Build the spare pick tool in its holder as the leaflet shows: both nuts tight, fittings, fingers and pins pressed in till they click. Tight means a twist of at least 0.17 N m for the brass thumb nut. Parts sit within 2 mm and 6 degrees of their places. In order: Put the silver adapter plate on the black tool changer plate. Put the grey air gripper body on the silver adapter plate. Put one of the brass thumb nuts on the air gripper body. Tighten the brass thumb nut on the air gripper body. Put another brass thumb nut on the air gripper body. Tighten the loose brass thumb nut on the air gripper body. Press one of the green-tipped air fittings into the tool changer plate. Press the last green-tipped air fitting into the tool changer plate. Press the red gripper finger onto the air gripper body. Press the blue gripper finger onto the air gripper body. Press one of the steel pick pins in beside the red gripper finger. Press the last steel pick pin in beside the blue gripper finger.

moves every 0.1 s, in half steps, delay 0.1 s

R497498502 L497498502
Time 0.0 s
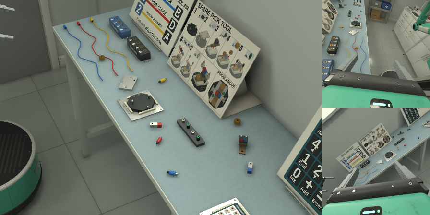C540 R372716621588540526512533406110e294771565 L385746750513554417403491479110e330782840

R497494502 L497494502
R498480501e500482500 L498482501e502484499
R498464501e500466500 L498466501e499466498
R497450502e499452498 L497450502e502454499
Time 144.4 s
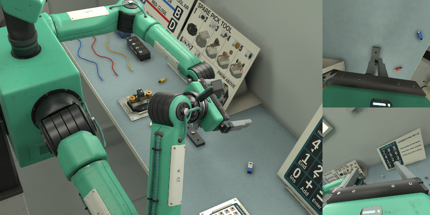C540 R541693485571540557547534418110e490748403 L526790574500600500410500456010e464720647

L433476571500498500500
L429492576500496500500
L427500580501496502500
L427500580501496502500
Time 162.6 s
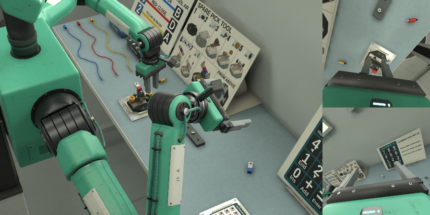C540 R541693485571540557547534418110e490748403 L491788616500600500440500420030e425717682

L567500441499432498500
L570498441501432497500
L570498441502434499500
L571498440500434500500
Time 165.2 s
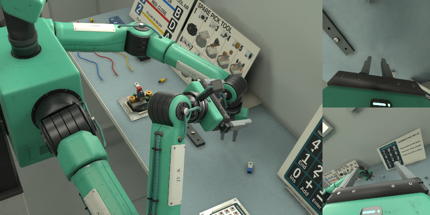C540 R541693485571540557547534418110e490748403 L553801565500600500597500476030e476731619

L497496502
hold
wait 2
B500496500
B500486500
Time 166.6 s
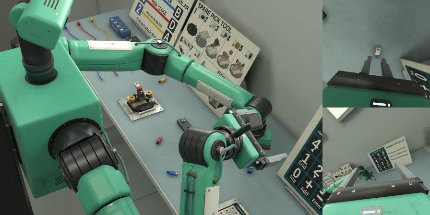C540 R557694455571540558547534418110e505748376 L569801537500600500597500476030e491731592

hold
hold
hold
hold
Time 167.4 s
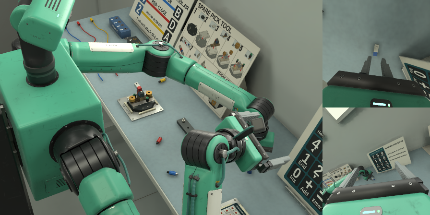C540 R557693455571540557547534418110e507748373 L569801536500600500597500476030e492731589

hold
hold
hold
hold
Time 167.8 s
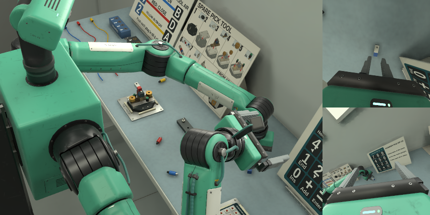C540 R557693455571540557547533418110e507748373 L569801536500600500597500476030e492731589

hold
L494516506
L494536509500498500500
L495544508
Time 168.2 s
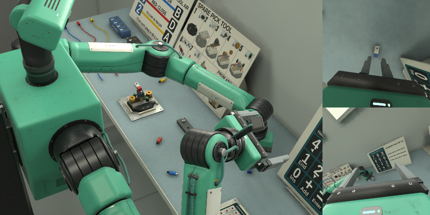C540 R557693455571540557547533418110e507748373 L568805537500600500597500476030e492733589

L498536504
L497526502
L497514502
L496504500
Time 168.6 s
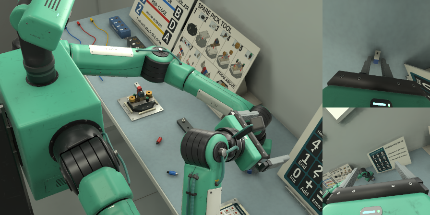C540 R557693455571540557547533418110e507748373 L569811537500600500597500477030e491736587

hold
hold
L498498501500500500470
hold
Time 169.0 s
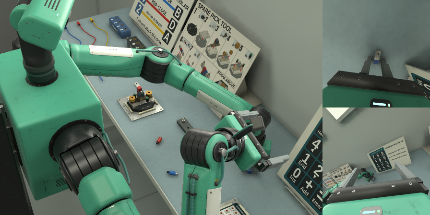C540 R557693455571540557547533418110e507748373 L568811537500600500597500477029e491736587

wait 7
L497496499
hold
hold
hold
L497482502
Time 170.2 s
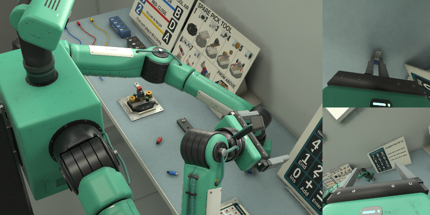C540 R557693455571540557547533418110e507748373 L569811537500600500597500477014e491736587

L497462502
L497440502
L493428504500502500500
L487422510500508500500
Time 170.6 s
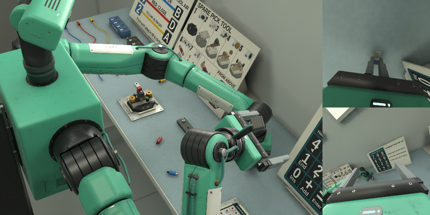C540 R557693455571540557547534418110e507748373 L568804537500600500597500477014e492732589

L476426519500516500500
L457440538500530500500
L438458556500542500500
L428478570500552500500
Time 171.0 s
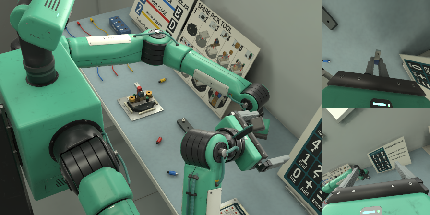C540 R557693455571540558547534418110e507748373 L562789543501600500592500461014e487723605

L422490575498558501500
L419498575499562503500
L419500575501562502500
L419500575500562500500
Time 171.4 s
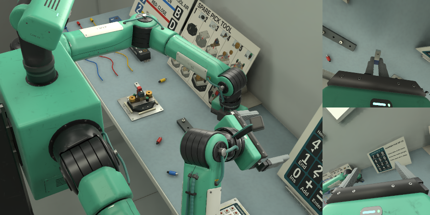C540 R557693455571540557547533418110e507748373 L546787558500600500567500426014e475722624

L417500576500562500500
L417500576501560502500
L419500575501560502500
L420500576498560501500
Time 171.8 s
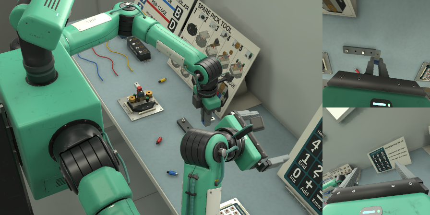C540 R557693455571540558547533418110e507748373 L529787574501600500528500404014e459720640

L421500574498558501500
L419500575501558502500e414488552
L419500575501558502500e411480549
L421500574500560500500
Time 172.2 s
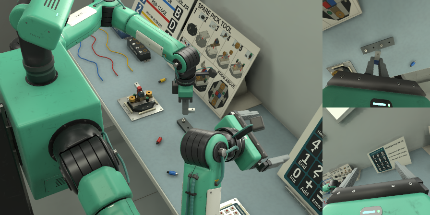C540 R557693455571540558547534418110e506748373 L515787588500600500490500401014e444719650

L421500574500560500500
L420496576500562500500
L419500575501562502500
L420500572501560502500e399488519
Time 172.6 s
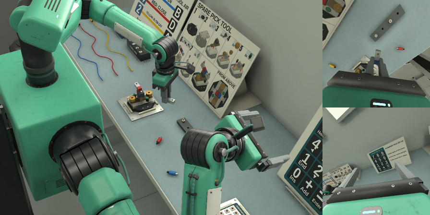C540 R557693455571540557547534418110e507748373 L496787606501600500443500418014e417716660

L421500571500558500500e398484513
L434502561500550500500
L446506549500540500500
L464508533501526502500
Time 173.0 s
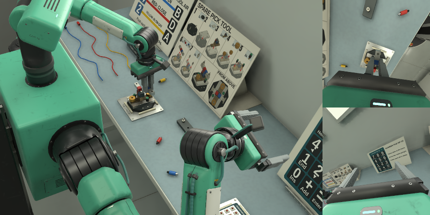C540 R557693455571540557547533418110e507748373 L482787619501600500418501443014e400714662

L479510520501516502500
L491510508
L495508503
L497504499
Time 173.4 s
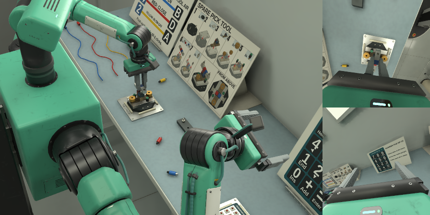C540 R557693455571540557547533418110e507748373 L477790624500600500410500456014e393714661

hold
hold
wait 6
L500500500
hold
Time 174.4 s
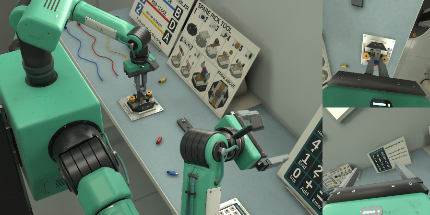C540 R557693455571540557547533418110e507748373 L477790624500600500410500455014e393714661

hold
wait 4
L497502499499504498500
L497506502
L497508502
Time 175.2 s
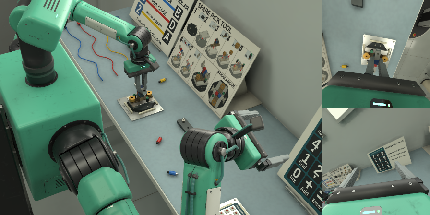C540 R557693455571540557547533418110e507748373 L477791624501600500410500457014e393715661

L497506499500502500500
L497506499
L497506499
L497506499
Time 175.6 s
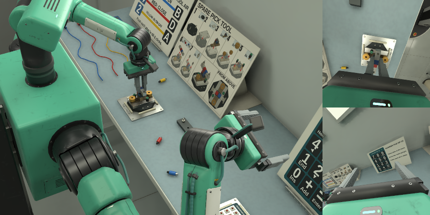C540 R557693455571540557547533418110e507748373 L477793625500600500409500458014e393715661

L499504498
L497504499
L497504499
hold
hold
L497502499
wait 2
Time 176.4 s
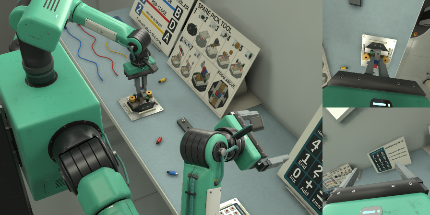C540 R557693455571540557547533418110e507748373 L477793625501600500409501458014e393715661

hold
L497504499
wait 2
L497500499
hold
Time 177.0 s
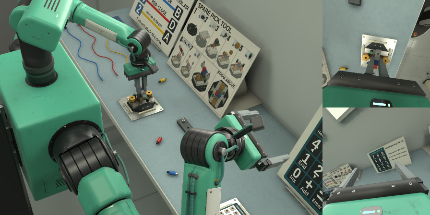C540 R557693455571540557547533418110e507748373 L477794625501600500409501458014e393716661

hold
L497504499
L497512499
L497516499
L497520499
